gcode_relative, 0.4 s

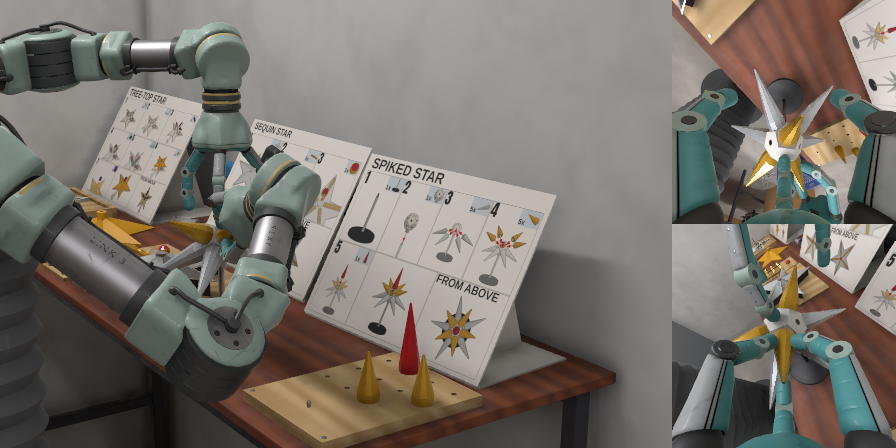R 501 -134 192, 30 85 -44, 42 -53 -74, 18, tips 0 -17 145, 14 9 146, -15 9 146. L 564 -38 205, -3 -4 -100, 97 -25 -2, 116, tips 0 65 147, 56 -32 147, -59 -33 147. Base. Camera -466 -1342 595, 68 69 -25, 71 -70 0

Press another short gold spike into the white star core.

T1 G91 G1 X0.0 Y0.0 Z0.0 A0.0 B0.0 C0.0 S21.9
T1 M100 (thumb) 0.0 -29.4 17.1
T1 M100 (index) 32.9 20.1 25.9
T1 M100 (middle) -35.3 20.5 26.7
T2 G91 G1 X-0.4 Y-0.4 Z0.2 A0.0 B0.0 C0.0 S99.5
T2 M100 (middle) 1.5 0.9 -0.1
M100 (base) -0.2 -0.3 -0.1
